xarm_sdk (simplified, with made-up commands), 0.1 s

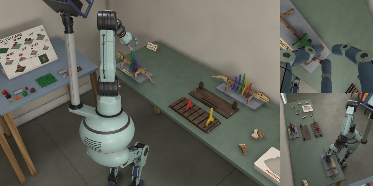R 433 81 205, 47 -25 -85, -5 -96 26, 22, tips 0 -18 146, 16 10 147, -16 10 147. Base. Camera -1156 -811 1282, 68 37 -64, 44 -90 -5
arm.set_servo_cartesian([433.4, 80.6, 205.1, 162.9, -27.6, 5.0])
arm.set_gripper_position(129)
arm.move_thumb(0.0, -18.5, 146.1)
arm.move_index(16.5, 9.6, 146.8)
arm.move_middle(-16.2, 9.6, 146.5)
base.move(0.0, 0.0, 0.0)

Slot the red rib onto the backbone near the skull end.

arm.set_servo_cartesian([420.2, 37.9, 206.3, 162.9, -27.2, 4.9])
arm.set_gripper_position(127)
arm.move_thumb(0.0, -18.6, 146.1)
arm.move_index(16.0, 10.0, 146.8)
arm.move_middle(-16.2, 9.8, 146.5)
base.move(-0.1, 0.1, 0.0)
